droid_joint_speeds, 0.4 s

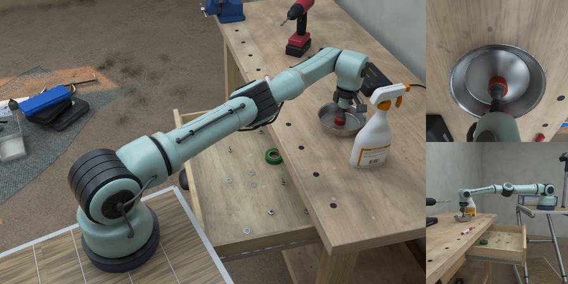R joints 81 88 50 20 -51 80 -66, 417 -839 193, 0 0 -100, 0 100 0, 0. Camera -330 -39 1027, 68 -30 -67, -45 -89 -5

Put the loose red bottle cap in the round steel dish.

[-0.01, 0.00, -0.05, 0.00, 0.05, -0.01, -0.01, 0.00]
